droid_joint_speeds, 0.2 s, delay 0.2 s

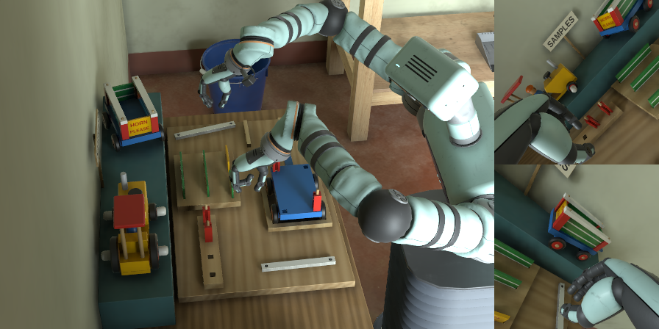R joints 119 74 -73 96 -138 105 -147, 648 -247 159, 0 0 -100, 96 -29 0, 14, tips 13 26 104, 18 53 105, 3 53 105. L joints 140 56 -91 101 113 -93 107, 593 61 169, 1 0 -100, -100 -5 -1, 14, tips 13 -21 104, 13 -58 105, 6 -36 62. Torso joints 88. Base. Camera 678 1306 1339, -5 -75 -66, -100 7 0

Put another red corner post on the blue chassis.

[0.00, 0.00, 0.00, 0.01, 0.00, 0.00, 0.00, 0.82, 0.000, 0.000, 0.000, 0.000, 0.000, 0.000, 0.000, 0.000, 0.000, -0.36, -0.21, 0.01, -0.53, -0.26, 0.24, -0.37, 0.83, 0.000, 0.000, 0.000, 0.000, 0.000, 0.000, 0.000, 0.000, 0.000, 0.000, 0.000, 0.000, 0.00]
